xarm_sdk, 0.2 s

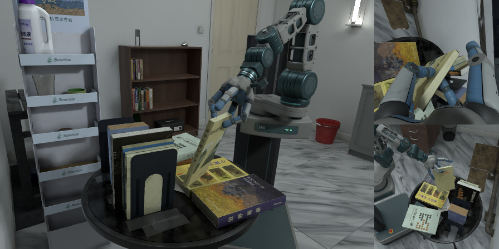R 540 -175 267, 60 -39 -70, -27 -92 28, 11, tips 0 -16 153, 97 0 156, 0 14 153, -98 0 155. Camera 1321 -129 508, -93 -18 -31, -20 98 3
arm.set_servo_cartesian([540.1, -175.4, 267.1, 158.1, -41.1, -1.8])
arm.set_gripper_position(61)
arm.move_thumb(0.0, -16.1, 153.5)
arm.move_index(97.3, 0.0, 156.2)
arm.move_middle(0.0, 14.4, 153.3)
arm.move_ring(-97.6, 0.0, 155.4)

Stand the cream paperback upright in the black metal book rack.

arm.set_servo_cartesian([509.1, -212.8, 283.0, 161.5, -42.6, -10.5])
arm.set_gripper_position(0)
arm.move_thumb(0.0, 0.2, 144.9)
arm.move_index(97.0, 0.0, 156.4)
arm.move_middle(0.0, -18.2, 127.4)
arm.move_ring(-97.8, 0.0, 155.3)
